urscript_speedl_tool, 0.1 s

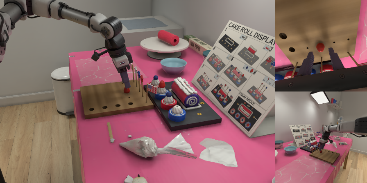R -52 455 961, 21 98 5, -26 0 97, 40. Base. Camera 1280, -1 46 89, 100 1 0

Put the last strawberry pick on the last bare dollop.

speedl(in_tool([0.016, 0.001, 0.066, 0.00, 0.00, 0.00]), a=5)
rq_move(162)
set_base([0.000, 0.000, 0.00])
